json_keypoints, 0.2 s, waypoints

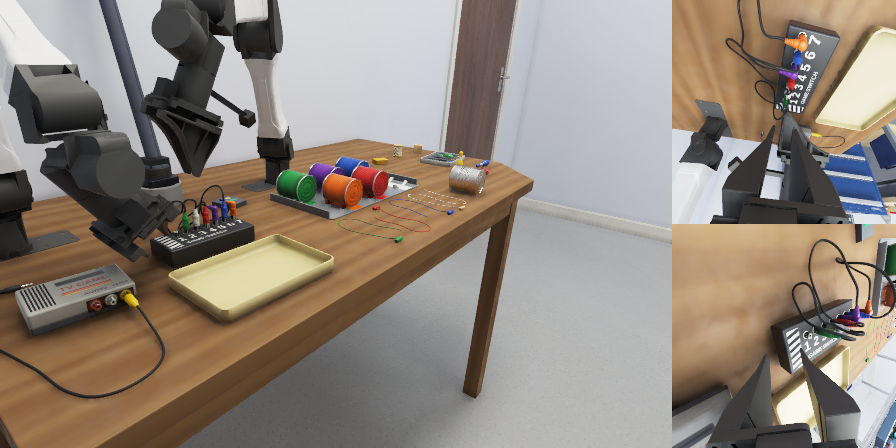R 275 -161 41, 1 58 -82, 1 82 58, 40. L 266 -71 139, -2 -42 -91, 100 -3 -1, 24. Camera 878 -446 314, -59 72 -36, 77 64 3
{"right": {"points": [274.5, -230.8, 138.4, 274.8, -185.8, 23.2, 275.6, -136.8, 58.0]}, "left": {"points": [267.8, -20.7, 247.7, 287.5, -72.0, 138.7, 243.7, -70.7, 139.1]}}

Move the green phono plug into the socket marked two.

{"right": {"points": [278.7, -244.4, 159.7, 279.8, -213.7, 34.5, 280.8, -136.8, 88.8]}, "left": {"points": [270.2, -7.7, 264.2, 304.3, -59.0, 155.1, 232.1, -57.2, 155.6]}}
